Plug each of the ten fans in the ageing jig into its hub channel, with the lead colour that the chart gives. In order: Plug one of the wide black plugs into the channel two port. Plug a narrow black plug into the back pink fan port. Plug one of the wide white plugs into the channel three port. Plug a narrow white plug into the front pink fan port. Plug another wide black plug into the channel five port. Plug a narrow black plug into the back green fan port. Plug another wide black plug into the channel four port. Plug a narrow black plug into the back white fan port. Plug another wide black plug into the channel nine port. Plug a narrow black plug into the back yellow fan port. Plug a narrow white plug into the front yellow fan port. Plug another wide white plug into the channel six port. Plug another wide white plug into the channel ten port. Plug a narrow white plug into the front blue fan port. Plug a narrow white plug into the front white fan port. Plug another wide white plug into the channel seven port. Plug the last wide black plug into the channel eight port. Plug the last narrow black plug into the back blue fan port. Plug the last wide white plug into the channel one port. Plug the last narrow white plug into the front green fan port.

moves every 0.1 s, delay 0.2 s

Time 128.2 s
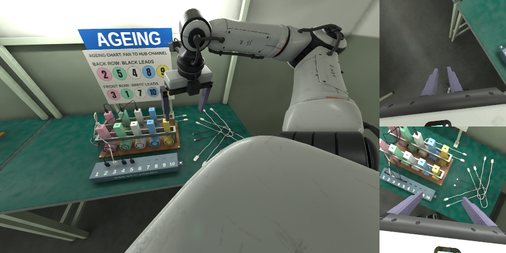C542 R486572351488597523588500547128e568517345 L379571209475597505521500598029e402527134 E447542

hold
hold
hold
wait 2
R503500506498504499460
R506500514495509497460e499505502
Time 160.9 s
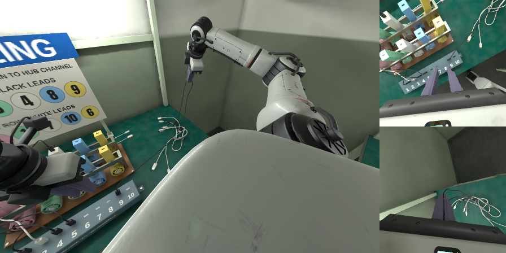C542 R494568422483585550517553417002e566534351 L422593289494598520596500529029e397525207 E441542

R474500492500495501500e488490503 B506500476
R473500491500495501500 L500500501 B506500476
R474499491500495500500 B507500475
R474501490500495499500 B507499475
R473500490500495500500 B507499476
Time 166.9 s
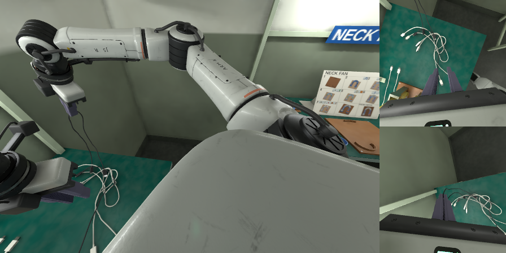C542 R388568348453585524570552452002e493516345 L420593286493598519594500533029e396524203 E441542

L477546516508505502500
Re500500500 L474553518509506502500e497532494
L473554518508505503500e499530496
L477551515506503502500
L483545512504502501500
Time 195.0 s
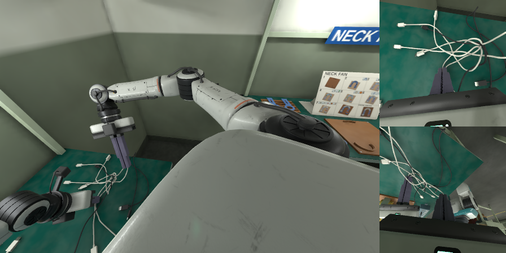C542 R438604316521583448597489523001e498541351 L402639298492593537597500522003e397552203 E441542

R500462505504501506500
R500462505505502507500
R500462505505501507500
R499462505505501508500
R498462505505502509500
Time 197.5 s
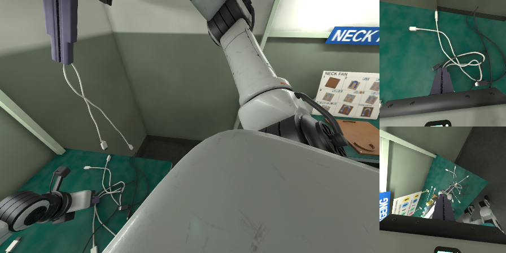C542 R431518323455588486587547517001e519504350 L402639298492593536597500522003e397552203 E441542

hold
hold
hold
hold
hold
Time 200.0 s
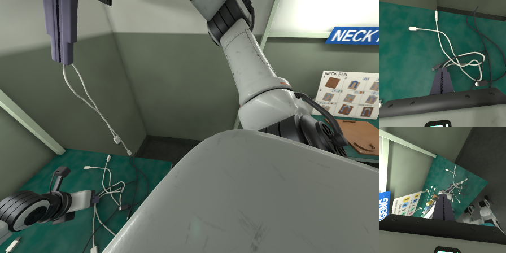C542 R431518323455588486587547517001e519504350 L402639298492593536597500522003e397552203 E441542

hold
hold
hold
hold
hold
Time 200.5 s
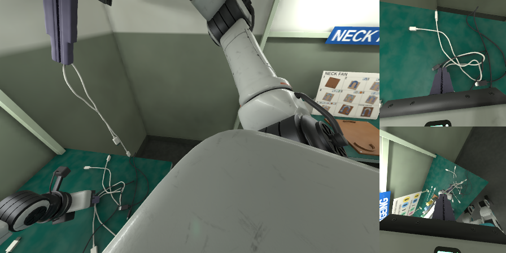C542 R431518323455588486587547517001e519504350 L402639298492593536597500522003e397552203 E441542

hold
hold
hold
hold
hold
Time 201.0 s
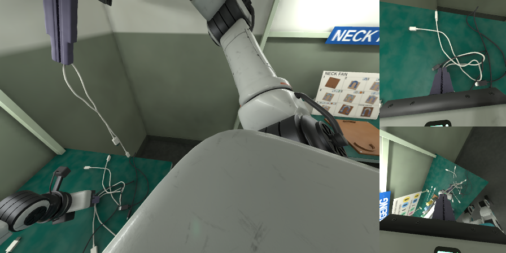C542 R431518323455588486587547517001e519504350 L402639298492593536597500522003e397552203 E441542

hold
hold
hold
hold
R496500500500502500500 L500500500500500500512
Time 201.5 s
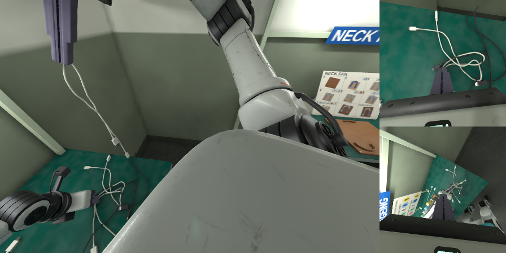C542 R431518323455588486587547517001e519504350 L402639298492593536597500522003e397552203 E441542

R490501501500503500500
R483502502499505500500
R476503502498508500500 L500499500
R467503502498511501500 L500495500
R460504502498514502500 L500488500
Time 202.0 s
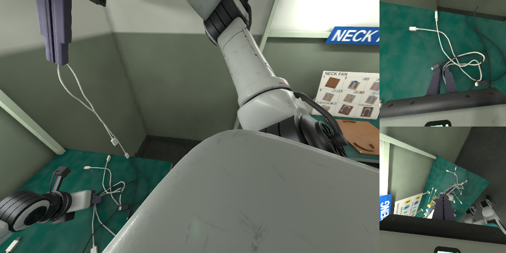C542 R427518324454588487587547513001e516503349 L402639298492593536597500522015e397552203 E441542

R454504503497515503500 L500478498
R450505504497516504500 L501468495
R448505504496517505500e471495483 L501458489499499500500
R448505504496517506500 L502450483497498499500e493468486
R450505504496516507500 L503446477495498499500e494466485
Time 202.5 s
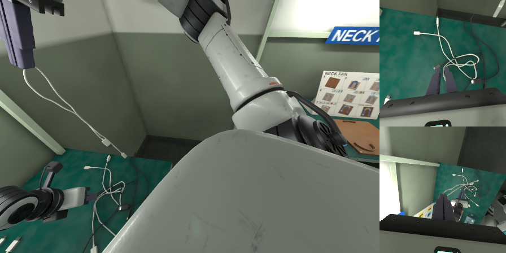C542 R404520325449586495586550487001e502501343 L402629297492593537597500522015e395548201 E441542

R452506504496515507500 L503445471493497498500e497465485
R454507503495514508500 L503444469492496497500
R455509503495513508500 L504445468492496497500
R457509504496512509500 L503446467492496497500
R459510503496511509500 L503450464492496497500
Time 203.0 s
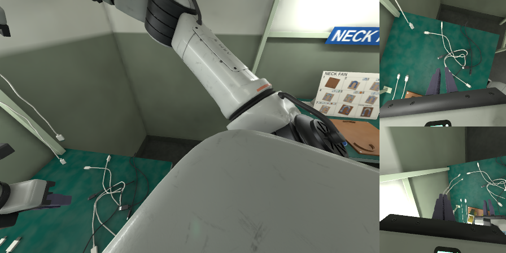C542 R377524327440580504572555458001e486501332 L403600284492596528596500528015e393530192 E441542

R460511503495510510500 L502458457491496497500e503476478
R460511503495510510500 L501466450491496497500e503481471
R463511503496509510500 L499474443492496497500e504487464
R466512502496508510500 L499480438492495497500
R471513502497506510500 L498483436492496497500
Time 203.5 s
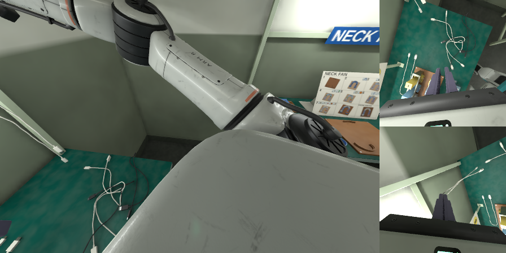C542 R354530329430571510552560440001e473507322 L405575261495599513594500535015e394517179 E441542

R475514501498504509500 L498484436493497496500
R480514501498503507500 L498484436494497497500
R485515498499502505500 L498484437496498498500
R491516497500501502500 L498485444e519505455
R496518493499499499500 L499488453
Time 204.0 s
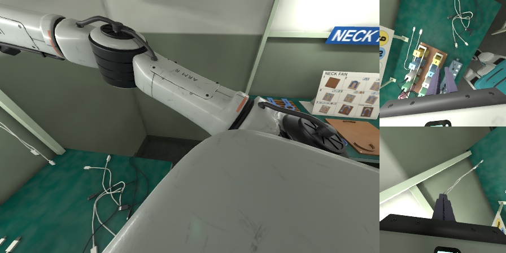C542 R339538330421560514536563431001e466515316 L403564227499600502591500542015e398516153 E441542

R502520490498499496500 L499492466
R507521487498500493500 L499495479
R512521483498500490500 L499497490
R517522480497499488500
R520523477496499487500
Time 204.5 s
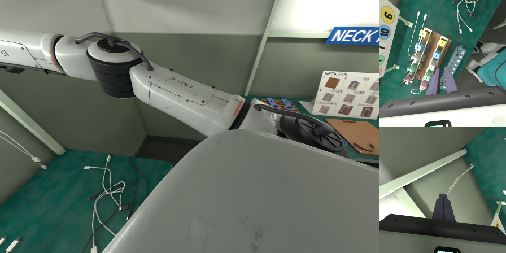C542 R338548325424563513538560430001e464519315 L403559204500600501591500542015e407520134 E441542

R522524475496499486500
R523524474496499485500
R523524475495499486500
R523525475495499487500
R524526474494499487500
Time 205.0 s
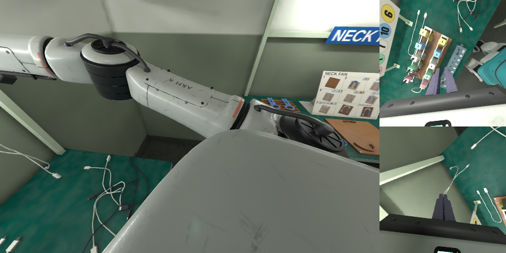C542 R349561312442581507552544427001e463519312 L402558204500600500591500542015e407520134 E441542

R525528472494498486500
R525529471494498486500
R525532470493499487500
R526535469493499488500
R525537470496499488500
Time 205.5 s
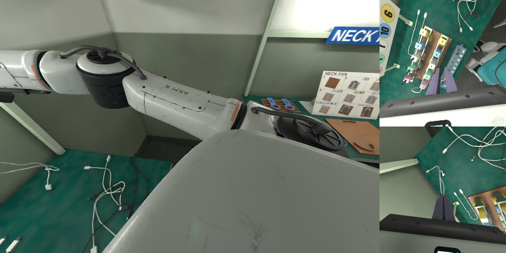C542 R362576297464593496563521425001e461523310 L402558204500600500591500542015e407520134 E441542

R524539471498499488500
R521540470500499490500
R520542473502499492500
R519544474503500494500
R517545476503500495500
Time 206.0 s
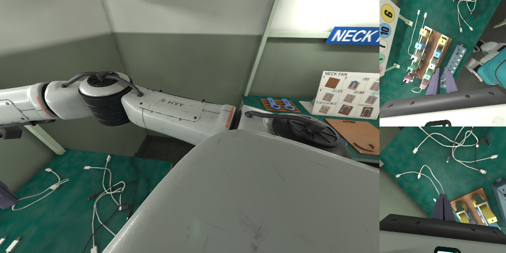C542 R376597281485598489566502425001e459531307 L403558204500600500591500542015e407520134 E441542

R514545477503500497500
R512545479
R510542482500500500500
R507537486
R505530490499500501500
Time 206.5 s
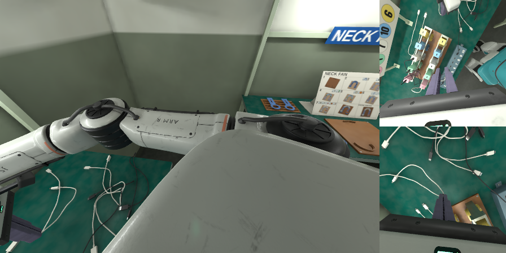C542 R385623267492600495566501425001e457543302 L403558204500600500591500542015e407520135 E441542

R503522493
R501514497
R501509498
R500504499
hold
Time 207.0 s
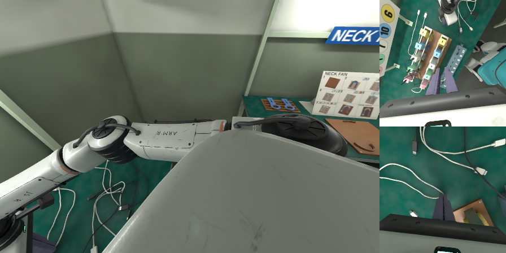C542 R387638262492599494566501425001e457551299 L402558204500600500591500542015e407520134 E441542

hold
hold
hold
hold
hold
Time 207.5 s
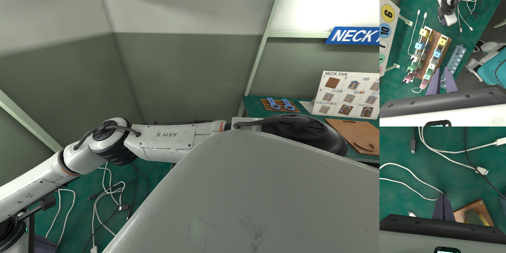C542 R387639262491599494566501425001e457551299 L402558204500600500591500542015e407520134 E441542

hold
hold
hold
hold
hold
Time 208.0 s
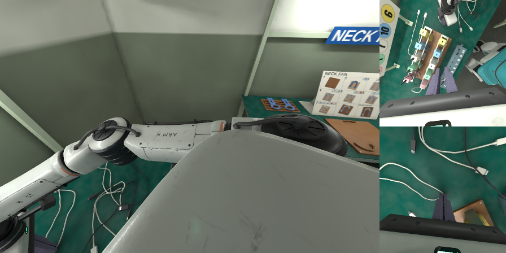C542 R387639262491599494566501425001e457551299 L402558204500600500591500542015e407520134 E441542

hold
hold
hold
hold
hold
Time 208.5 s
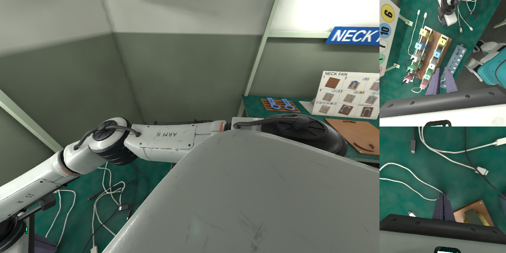C542 R387639262491599494566501425001e457551299 L402558204500600500591500542015e407520134 E441542

hold
hold
R500500500500500501521
hold
hold
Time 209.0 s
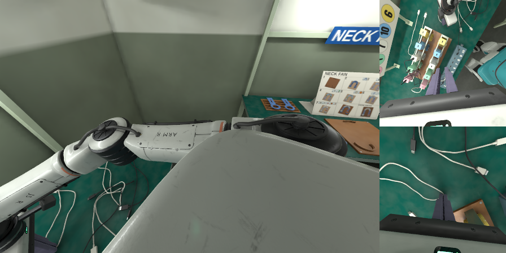C542 R387639262491599493566501425001e457551299 L402558204500600500591500542015e407520134 E441542

hold
hold
hold
R500499500
R500494500
R500488502499500500500
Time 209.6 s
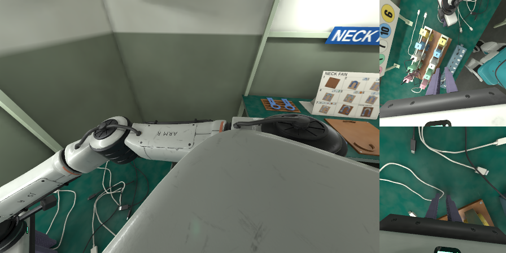C542 R387639262491599494566501425022e458551300 L402558204500600500591500542015e407520134 E441542

R501481507499501501500
R503478514498503502500
R508481526496505503500
R515486537495506505500
R523492546495507506500e533488560
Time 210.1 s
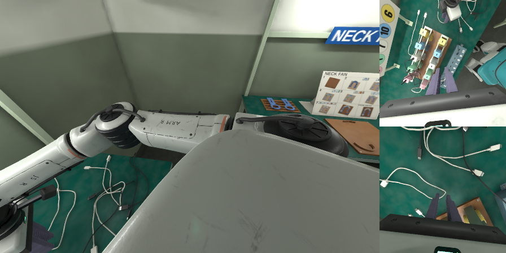C542 R388630267488599491564501423022e459547307 L402558204500600500591500542015e407520135 E441542

R529498551495508507500
R532500552494508507500
R534500551494507507500
R535500551495507506500
R534500552496508507500
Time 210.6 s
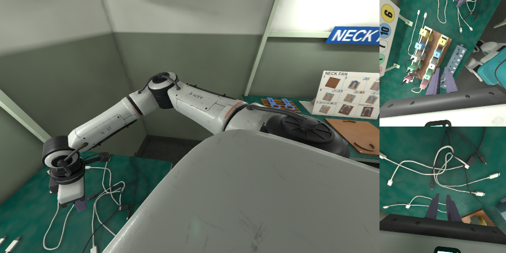C542 R403626293472595485552501414022e479541338 L402558204500600500591500542015e407520134 E441542

R533499552496508507500e564500528
R534499552496508507500e565498521
R534499553496508507500
R534500553496508508500
R534499553497508508500
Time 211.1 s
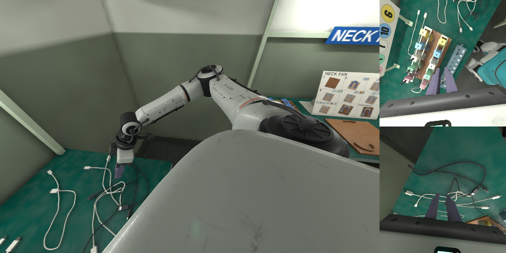C542 R422626322456588483538501408022e515542357 L402558204500600500591500542015e407520134 E441542

R534499552497508508500
R533499553498508508500
R534499554498508508500
R534498554498508509500
R534498553498508509500
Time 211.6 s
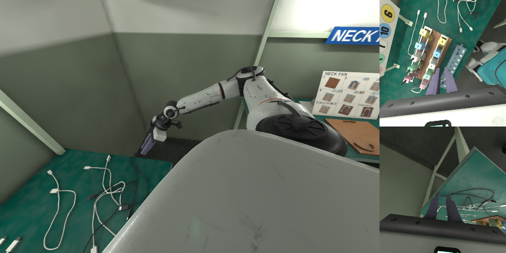C542 R441625352440579486523500403022e548543357 L402558204500600500591500542015e407520134 E441542

R534499553499508508500
R532499552500507508500
R529498547500506507500
R524498538500505506500
R517499526
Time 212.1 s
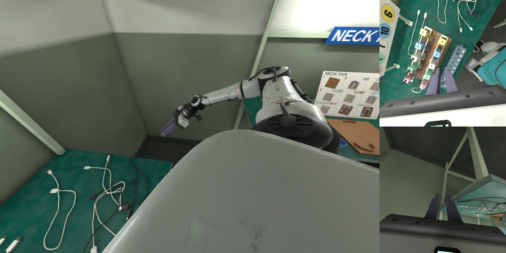C542 R460625381427568494508500400022e564541351 L402558204500600500591500542015e407520134 E441542

R510499515500501501500
R503500506
hold
hold
R500500500
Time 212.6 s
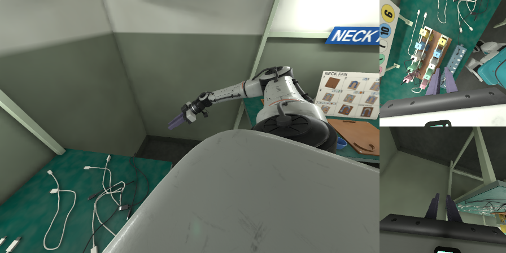C542 R466624391424565496505500400022e565541351 L402558204500600500591500542015e407520134 E441542

B498500504
B494500514
B489500526
R499499499 L501500498 B484499537
B480499548
B476499557
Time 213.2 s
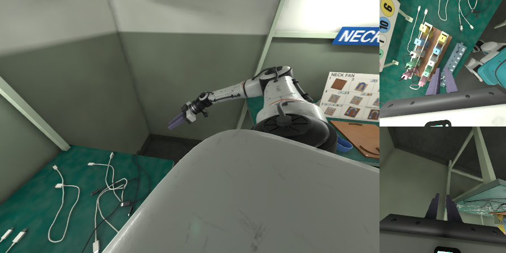C542 R466624391424565496505500400022e565541351 L403558204500600500591500542015e407520134 E441542

R500500499 B473499564
B470498570
R500500499 L501500499 B469498574
R500500500 B469498575
B469498574
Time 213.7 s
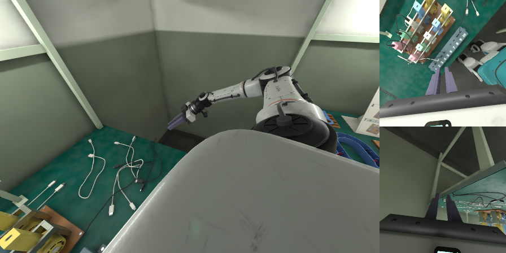C542 R466624391424565496505500400022e565541351 L403558203500600500591500542015e407520134 E441542

B470498571
R500500500500500501500 B472498567
B474498561
R500500501 B477499553
R501500501 B482499543
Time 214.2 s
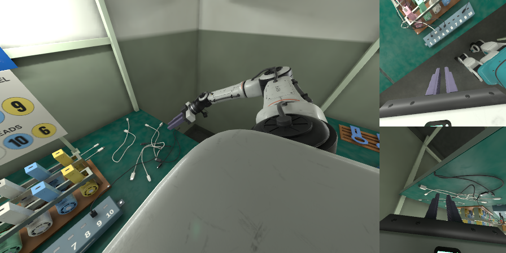C542 R466624391424565496505500400022e565541351 L403558203500600500591500542015e407520134 E441542

L499500501 B487499532
R501501501 L499500502 B492500521
hold
R501500500 L499500501
hold
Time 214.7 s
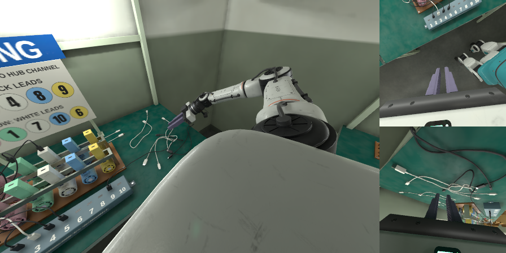C542 R466624391424564496505500400022e565541351 L403558203500600500591500542015e407520134 E441542

hold
hold
E502500
E517500
E544500
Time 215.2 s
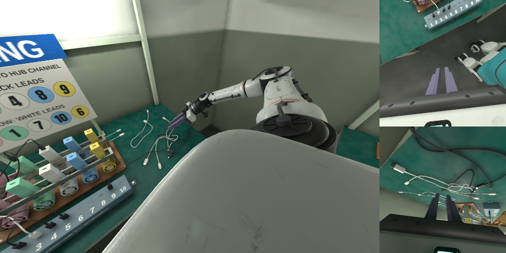C542 R466624391424564496505500400022e565541351 L402558204500600500591500542015e407520134 E441542

E574500
E591500
E587500
E562500
hold
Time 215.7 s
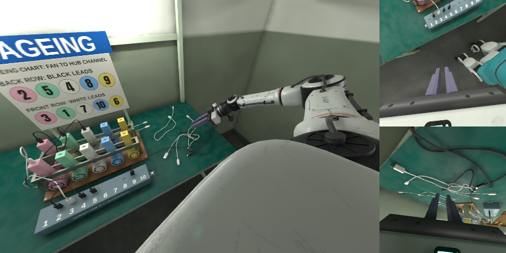C542 R509624393425564516479500402022e594541329 L398558229500600500599500517015e384520161 E456542

hold
hold
hold
hold
hold
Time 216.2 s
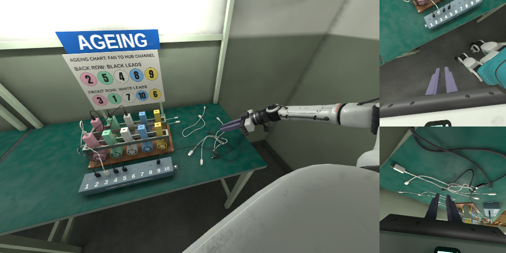C542 R543624387430564532458500409022e612541305 L400558250500600500600500495015e372520187 E469542

R494503502499503497500
R487507505497506495500
R480510508496508493500
R476513509495509491500
R474513510495510491500
R477515510495509492500
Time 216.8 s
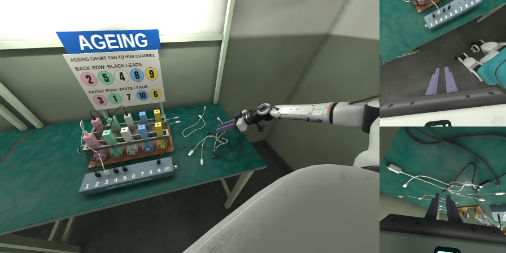C542 R536628389440572535450500413022e610542308 L400558250500600500600500495015e372520187 E469542

R483517509496507494500
R491518506498504497500
R497515503
R499510501
R500505500
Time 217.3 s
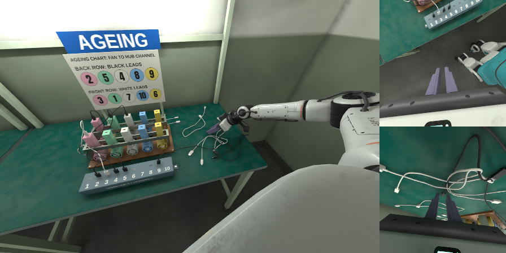C542 R527637393452580536440500420022e600545318 L400558250500600500600500495015e372520187 E469542

R500502500
hold
hold
R500501500500501500478
hold
hold
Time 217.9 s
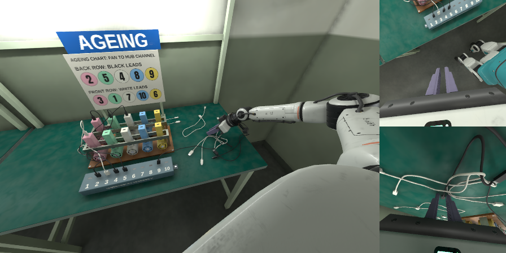C542 R527638394452580536440500420022e599547318 L400558250500600500600500495015e372520187 E469542

hold
hold
hold
R500496499
R499490500
R496481503500499500500
